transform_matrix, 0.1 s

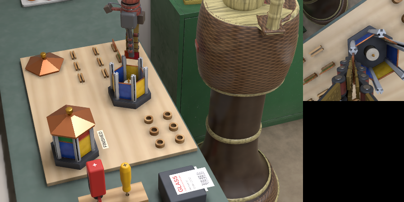R 474 171 1078, 0 1 -100, 32 95 1, 2. Base. Camera 564 1667 2111, -8 -76 -65, -99 11 0
matrix: -0.949 0.315 0.003 0.474 0.315 0.949 0.006 0.171 -0.001 0.007 -1.000 1.078; gripper: 0.002
base: 0.000 0.000 0.000

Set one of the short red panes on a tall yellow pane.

matrix: -0.949 0.315 0.003 0.475 0.315 0.949 0.006 0.172 -0.001 0.006 -1.000 1.055; gripper: 0.000
